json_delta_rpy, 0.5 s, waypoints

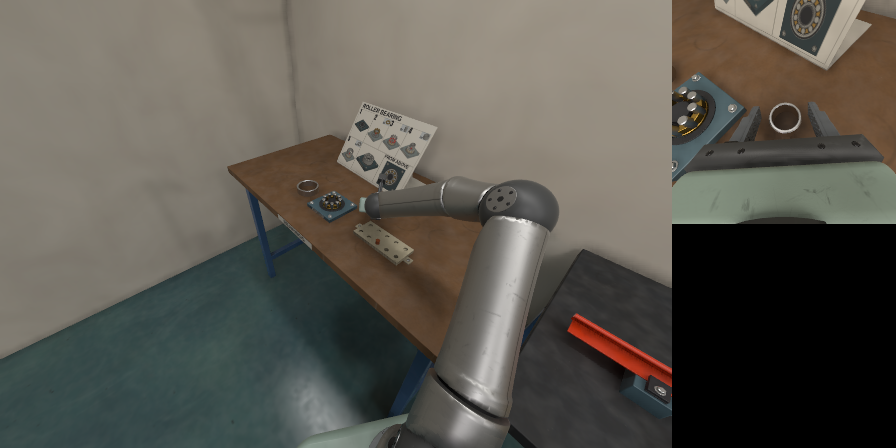R 737 -141 39, 76 -26 -59, -32 -95 0, 68. Base. Head -10 40. Camera 16 135 592, 75 -13 -64, -18 -98 0

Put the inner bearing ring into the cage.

{"arm": {"position": {"x": -0.6, "y": -0.4, "z": -2.3}, "rotation": {"roll": 0.0, "pitch": -0.1, "yaw": 0.4}, "grip": 0.25}, "base": {"forward": 0.0, "left": 0.0, "turn_left": 0.1}}
